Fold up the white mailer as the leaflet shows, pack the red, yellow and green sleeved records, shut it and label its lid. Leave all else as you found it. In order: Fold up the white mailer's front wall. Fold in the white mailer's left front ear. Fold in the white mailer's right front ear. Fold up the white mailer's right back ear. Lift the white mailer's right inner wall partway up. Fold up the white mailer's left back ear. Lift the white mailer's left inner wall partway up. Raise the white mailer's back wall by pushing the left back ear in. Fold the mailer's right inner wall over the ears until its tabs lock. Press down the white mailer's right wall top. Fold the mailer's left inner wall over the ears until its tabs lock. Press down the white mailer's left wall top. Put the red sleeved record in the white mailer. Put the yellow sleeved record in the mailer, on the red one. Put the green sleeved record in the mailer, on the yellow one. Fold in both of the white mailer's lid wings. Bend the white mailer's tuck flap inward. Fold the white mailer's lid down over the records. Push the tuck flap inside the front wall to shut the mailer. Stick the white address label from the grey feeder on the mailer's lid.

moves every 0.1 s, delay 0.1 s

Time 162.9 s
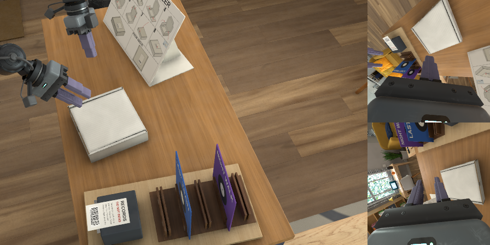C553 R434724434575566500435574484030e336628401 L433729483519589460538531587000e439685594

R494497453502507482500 L510500500502515492500
R494496454502507482500 L510500501502516492500
R494496454502506482500 L510500501503516492500e514495500
R494496453502506482500 L508500500502515492500e514494499
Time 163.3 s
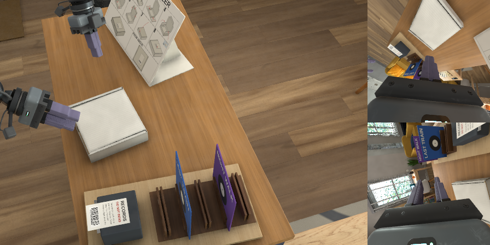C553 R431722411591541493459591493030e331630403 L437729483521588458564521574000e445683594

R495496453503506482500 L506500500501509495500e508496501
R493497453503507482500
R492496453502507483500
R493495457502506484500
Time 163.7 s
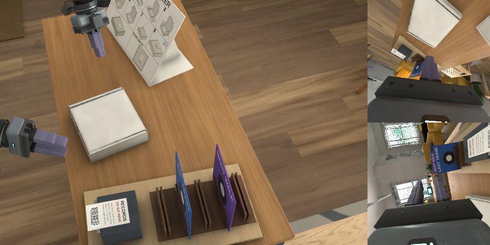C553 R429720393597518487481598499030e333637405 L439728483521588457570517569000e447682594

R496497473501504490500
hold
R501500498500501499500
hold
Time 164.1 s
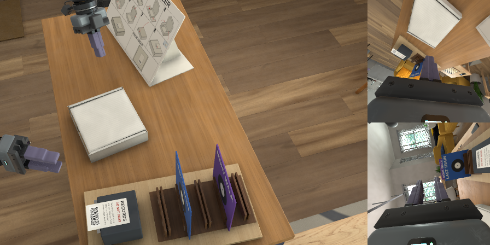C553 R427719384598507483493600501030e336645409 L439728483521588457570517569000e447682594

hold
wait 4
L500500499
hold
hold
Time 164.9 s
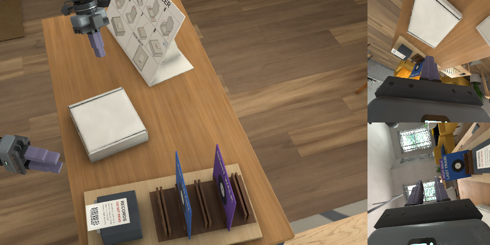C553 R427719384598507483493600501030e336646409 L439729483521588457570517569000e447682594

hold
R500502500 L500501500
R500506500e503505498 L500506500e500506500
R500513501e502512498 L500513501e500514500
R500519500e500519499 L500520501e500520500
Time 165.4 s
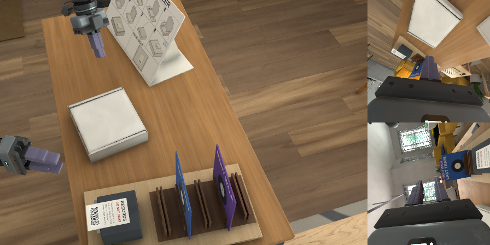C553 R427720384598507483493600501030e337647409 L439730483521588457570517569000e447682594

R499524500e501523501 L500524500e502521499
R500527500e502526502 L500527500e503520499
R500524500e501524501 L500523500e501520500
R500521501e500520500 L499520500e499521500
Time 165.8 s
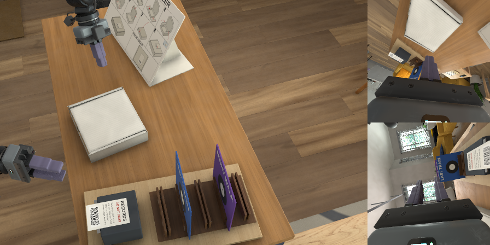C553 R427730384598507483493600500030e337657409 L439740483521588457570517569000e448691594

R500521500e500521500 L499521499e500521500
R500521500e500521500 L500521500e500521500
R500520500e499520500 L501520500e500521500
R500520499e499520500 L500520500e500520500
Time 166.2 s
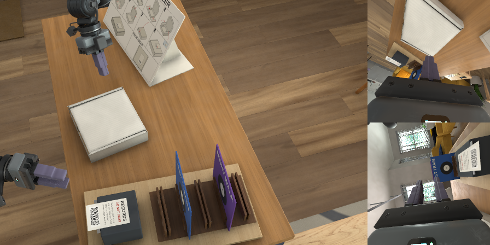C553 R427740384598507483493600501030e337667410 L439750483521588457570517569000e448701594

R500521500e500520500 L500520500e500520500
R500520501e500520500 L500520500e500520500
R500519500e500519499 L500520500e500520500
R500517499e499517498 L500517500e498521500
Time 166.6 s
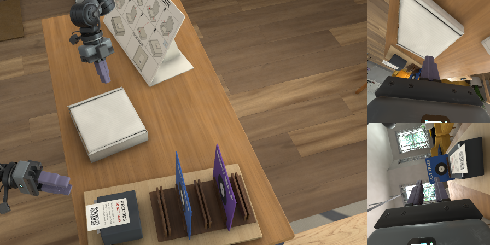C553 R427749384598507483493600501030e337676410 L439758483521588457570517569000e448710594

R500513500e497513497 L500512500e496521500
R500506500 L499506500e497513500
hold
hold
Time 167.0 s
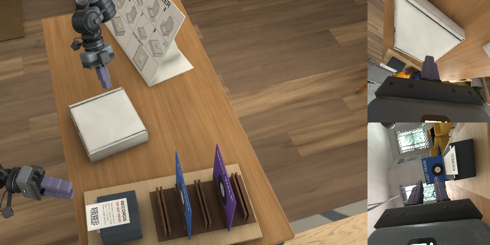C553 R427755384598507483493600501030e336681409 L439764483521588457570517569000e447718594

L501501500
R500501501
R500502500
R500514499
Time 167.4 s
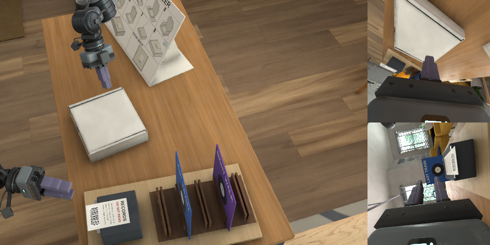C553 R427754384598507483493600501030e336681409 L439764483521588457570517569000e447717594

R501529498
R502538498
R503539498501500500500
R510532497
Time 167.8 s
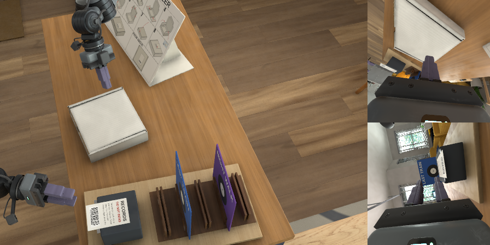C553 R428765383598506483494600501030e341692415 L439764483521588457570517569000e447717594

R520524495
R521514494
R515506496
R507501496
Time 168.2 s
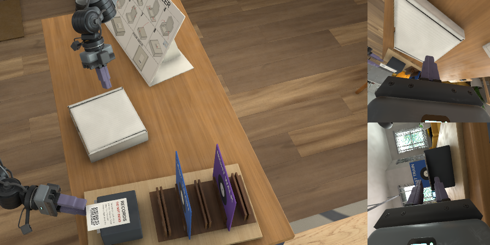C553 R435776382598506484494600502030e353708430 L439764483521588457570517569000e447717594

hold
hold
R500501500500500501470
hold
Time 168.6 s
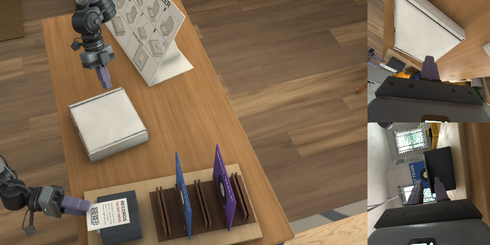C553 R436776381598507483494600501030e355709431 L439764483521588457570517569000e447717594

hold
hold
hold
hold
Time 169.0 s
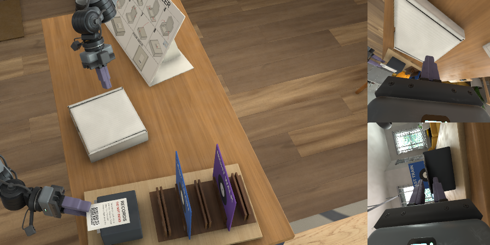C553 R437776381598507483493600501017e355708430 L439764483521588457570517569000e447717594

hold
hold
hold
hold
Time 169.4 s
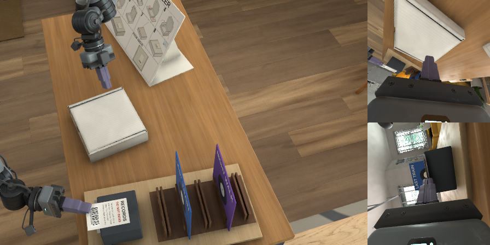C553 R437775381598506483494600501000e355708431 L439764483521588457570517569000e447717594

R502496500500500500500
R502489501500499501500
R504480507500498501500
R506474515500496502500
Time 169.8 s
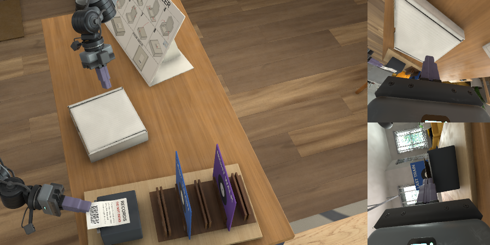C553 R437772381598507483493600501000e353704426 L439764483521588457570517569000e447717594

R509477527499494504500e490459465
R518487538498491505500
R526497547498488506500
R528501552498487506500
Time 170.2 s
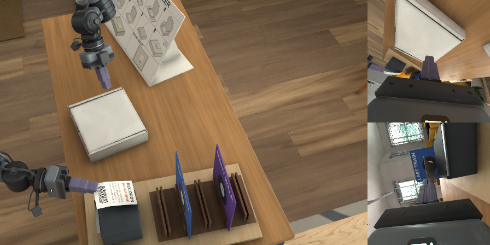C553 R443764394599513493487599498000e348688411 L439764483521588457570517569000e447717594

R520502552498489505500
R507503553499492504500e507495496
R494504554500495502500
R484504551500498501500
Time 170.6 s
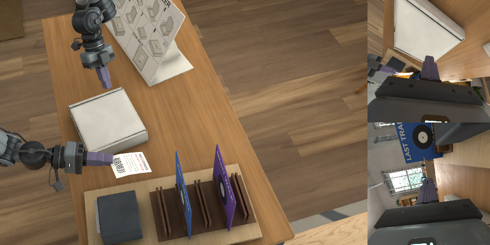C553 R450765417598519507481598494000e352684409 L439764483521588457570517569000e447717594

R477505550
R475504549
R476504549e496512509
R476504548e498515511 L500500500
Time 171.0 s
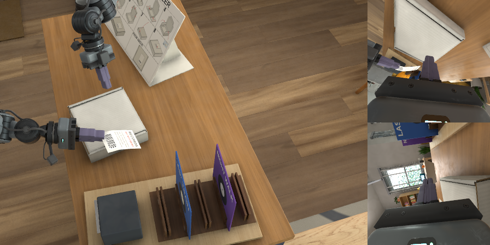C553 R440767439598520507480598493000e348687410 L439764483521588457570517569000e447717594

R476504548
R475505549
R480504540e488517516
R491501520e490509509
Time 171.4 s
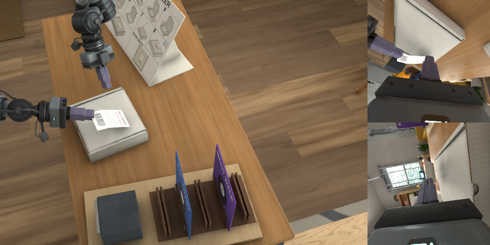C553 R429769461598520508480598493000e346694416 L439764483521588457570517569000e447717594

hold
hold
hold
hold
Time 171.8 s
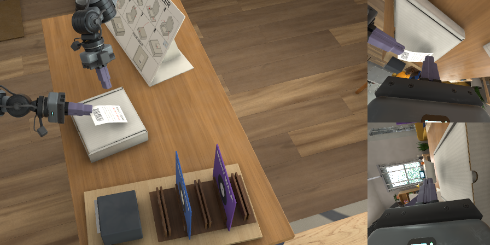C553 R428769463598520507481598493000e344696418 L439764483521588457570517569000e447717594

R501509500 L505508490
R501517500 L510516480501500500500
R501517500 L511518477
R499514499 L510519478
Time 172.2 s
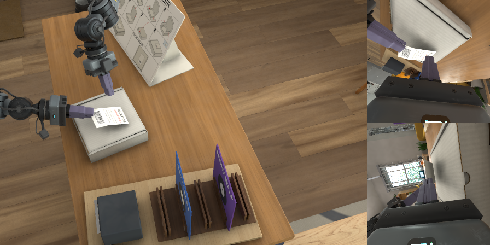C553 R428774463598520508481598493000e345698420 L442768477521588458570516570000e447717590

R498513500 L510522479
R497512499 L510523480
R498511499 L507522486
R498509499 L504519492
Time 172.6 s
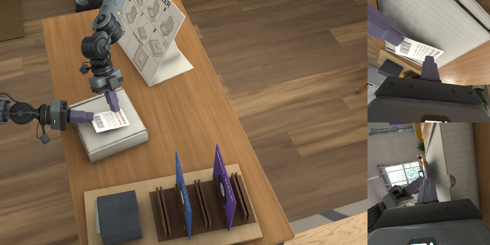C553 R428779463598520508481598493000e345702424 L446778468521588458570516569000e447717580

R499505500 L502514497
L501509499
L501508499
R500500500500500500513 L501510499
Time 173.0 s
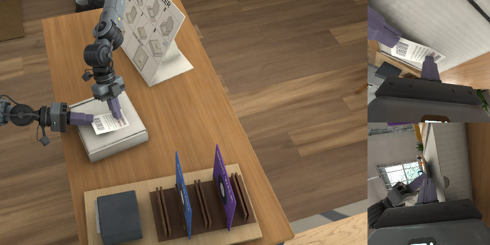C553 R427781463598520507481598493000e345703425 L447783467521588458570516569000e447716578

L501511499
hold
hold
hold
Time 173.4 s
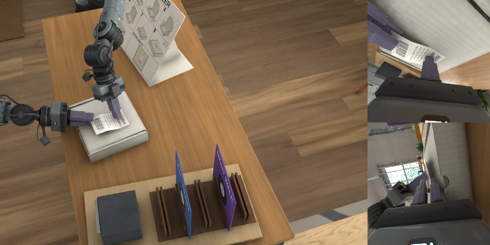C553 R427781463598520507481598493013e345703426 L447783467521588458570516569000e447716577

R499498499
R498496499499500501500
R493495498497500505500
R487495497495500510500
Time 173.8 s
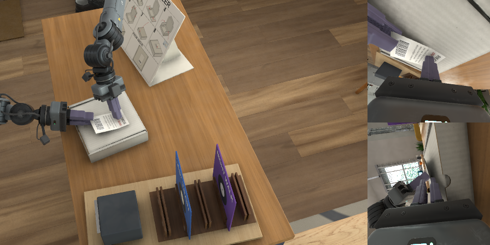C553 R427780463597521507479598492013e345703425 L447783467521588458570516569000e447716577

R481493496494500513500
R483490497493500514515e493474478 L501509499
R490487497492499515500e497473479 L500502501
R500487496493499516500 L498493505500500499540
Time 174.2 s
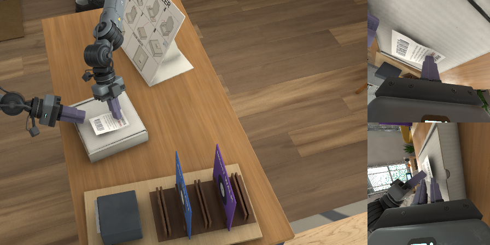C553 R420777462591541504460590483013e341693416 L447783467521588458570516569000e447716577

R509491496496498516500 L494479513500500499540
R515497498500496516500 L490468521500500500540e502501522
R518504497503494516500 L487468526500500500540
R520509496505494515500 L485474530500500500540
